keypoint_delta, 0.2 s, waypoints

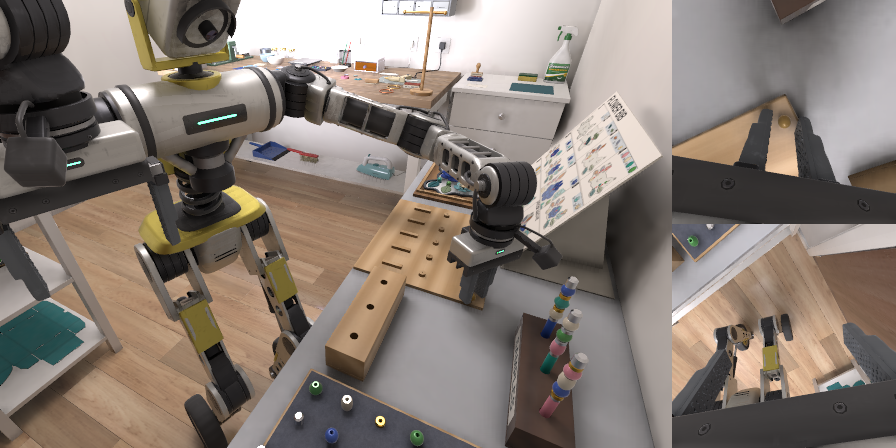R -227 220 272, 0 100 0, -73 0 -68, 110. L 237 432 434, 0 100 0, -91 0 -41, 24. Base. Camera 457, 0 56 83, 100 0 0

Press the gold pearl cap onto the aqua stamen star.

R500500500 L500500500521501510478501490
